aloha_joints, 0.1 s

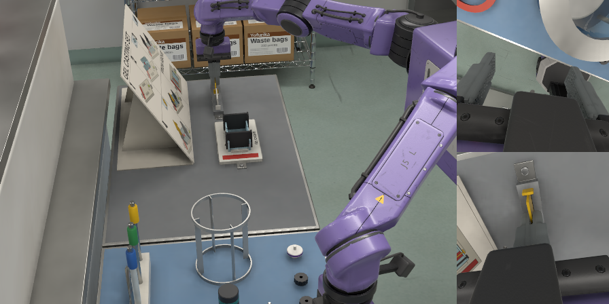R joints 97 52 -36 29 56 -83 59, 376 -778 44, 0 0 -100, -98 22 0, 2. L joints 147 -2 -24 91 36 -71 -9, 521 387 226, 0 0 -100, 0 -100 0, 94. Torso joints 692. Base. Camera 851 1001 1046, -23 -79 -56, -95 30 -4
[2.570, -0.028, -0.424, 1.588, 0.626, -1.234, -0.154, 1.00, 1.697, 0.909, -0.628, 0.498, 0.976, -1.441, 1.035, 0.02, 0.692, 0.000, 0.000, 0.000]

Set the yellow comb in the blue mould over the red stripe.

[2.570, -0.028, -0.424, 1.589, 0.626, -1.234, -0.154, 1.00, 1.728, 0.901, -0.647, 0.519, 0.968, -1.440, 1.032, 0.00, 0.692, 0.000, 0.000, 0.000]
